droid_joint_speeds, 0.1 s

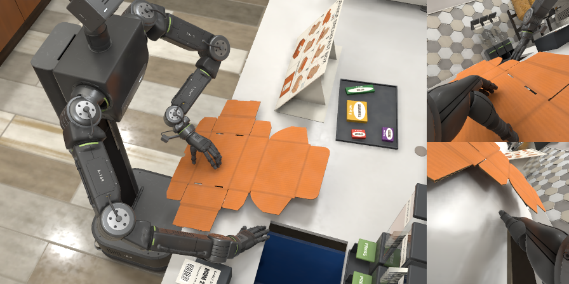R joints 56 51 -79 67 114 -37 -82, 587 -296 894, 27 -6 -96, 35 94 4, 23, tips 47 87 62, 22 118 85, 3 128 86, -15 123 81, -33 101 74. L joints 51 27 -114 120 -28 -76 115, 360 -36 907, 32 -36 -88, -90 18 -40, 81, tips 13 11 103, 18 -89 104, 3 -90 106, -11 -90 102, -24 -88 86. Torso joints 838. Base. Camera 698 -845 2323, -20 53 -83, 95 30 -3

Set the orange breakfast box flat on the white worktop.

[0.00, 0.00, 0.00, -0.01, 0.00, -0.01, 0.00, 0.71, 0.000, 0.000, 0.000, 0.000, 0.000, 0.000, 0.000, 0.000, 0.000, 0.000, 0.000, 0.000, 0.000, 0.000, 0.000, -0.07, 0.05, 0.07, 0.03, -0.03, 0.03, -0.06, 0.00, 0.000, 0.000, 0.000, 0.000, 0.000, 0.000, 0.000, 0.000, 0.000, 0.000, 0.000, 0.000, 0.000, 0.000, 0.000, -0.003, 0.000, 0.000, 0.00]
